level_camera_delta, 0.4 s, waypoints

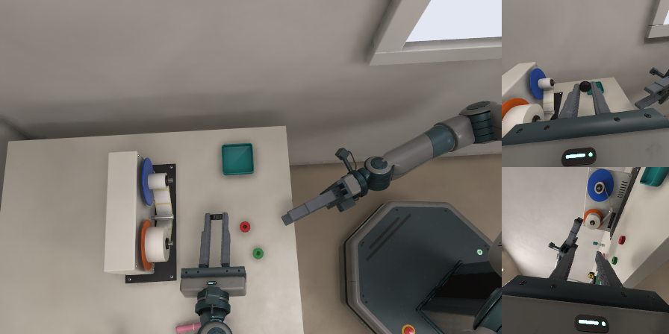R 87 991 166, -88 -15 -46, -16 99 -1, 52. L -84 925 148, -1 31 95, 100 -6 3, 27. Camera 1096, -1 96 28, 100 1 0

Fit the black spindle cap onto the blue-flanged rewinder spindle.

R542522503500500500500 L487509526513467482473
